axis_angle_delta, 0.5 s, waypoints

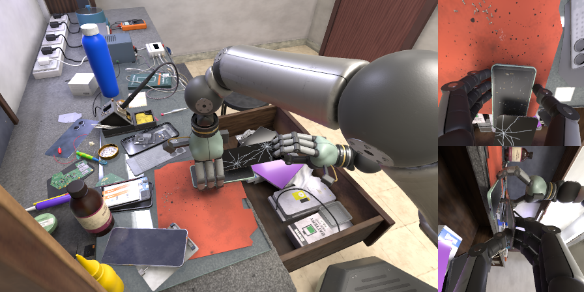R 390 433 56, 31 95 -2, -12 6 99, 0, tips 0 -6 145, 23 11 144, 0 10 143, -23 5 147. L 378 628 20, 0 0 -100, 100 5 0, 72, tips 0 48 145, 23 -42 146, 0 -42 147, -23 -42 147. Camera -27 682 514, 70 -15 -70, -19 -98 2

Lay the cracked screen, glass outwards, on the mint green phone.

right position: -0.3 0.2 0.0; rotation: 0.15 -0.89 -0.43 0.5; gripper: 0.0; thumb: 0.0 1.4 -0.7; index: 0.0 -1.2 -0.6; middle: 0.0 -0.6 -0.3; ring: 0.0 -1.8 -1.0
left position: 0.5 0.0 -0.2; rotation: 0.01 -0.16 -0.99 2.5; gripper: 7.4; thumb: 0.0 0.1 0.0; index: 0.0 -0.1 0.0; middle: 0.0 -0.1 0.0; ring: 0.0 -0.1 0.0
